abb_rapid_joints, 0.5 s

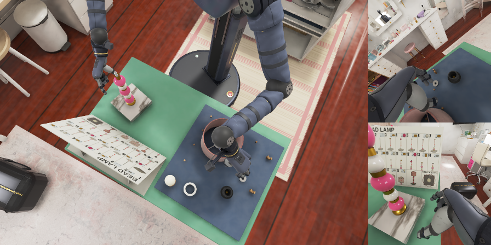R joints 67 33 -110 78 54 -7 71, 571 -49 70, -13 56 -82, 97 23 0, 59, tips 15 -4 125, 15 97 125, 6 43 75, -10 41 66, -22 39 59. L joints -1 44 12 98 7 -106 98, 383 589 139, 7 1 -100, 32 -95 1, 38, tips 15 -21 124, 24 -73 125, 6 -73 125, -10 -40 66, -21 -39 60. Torso joints 743. Base. Camera 602 554 1081, -18 -24 -95, -80 60 0
T_ROB_R: MoveAbsJ [67.2,32.6,-109.6,78.4,54.5,-7.1,71.5], vmax, fine, tool0;
T_ROB_R: g_MoveTo 59.4;
T_ROB_R: Set_thumb [15.0,-4.0,124.8];
T_ROB_R: Set_index [15.1,97.4,125.4];
T_ROB_R: Set_middle [6.2,43.4,74.6];
T_ROB_R: Set_ring [-9.8,40.7,66.2];
T_ROB_R: Set_little [-21.6,39.2,59.2];
T_ROB_L: MoveAbsJ [-1.5,43.6,11.6,98.4,6.8,-106.4,97.7], vmax, fine, tool0;
T_ROB_L: g_MoveTo 37.5;
T_ROB_L: Set_thumb [14.9,-20.7,124.5];
T_ROB_L: Set_index [23.7,-73.3,125.4];
T_ROB_L: Set_middle [6.1,-73.1,125.1];
T_ROB_L: Set_ring [-9.8,-40.2,66.2];
T_ROB_L: Set_little [-21.1,-39.2,59.7];
Set_torso [742.5];
Set_base [0.0,0.0,0.0];

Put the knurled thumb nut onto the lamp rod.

T_ROB_R: g_MoveTo 59.2;
T_ROB_R: Set_thumb [14.9,-4.0,124.8];
T_ROB_R: Set_index [15.2,96.9,125.0];
T_ROB_R: Set_middle [6.2,43.4,74.7];
T_ROB_R: Set_ring [-9.8,40.7,66.4];
T_ROB_R: Set_little [-21.4,39.2,59.2];
T_ROB_L: MoveAbsJ [1.8,41.3,11.8,78.4,3.5,-98.8,101.1], vmax, fine, tool0;
T_ROB_L: Set_thumb [15.0,-20.6,124.5];
T_ROB_L: Set_middle [6.0,-72.9,125.0];
T_ROB_L: Set_ring [-9.8,-40.0,66.7];
T_ROB_L: Set_little [-20.5,-38.7,59.5];
Set_base [0.0,0.1,0.0];
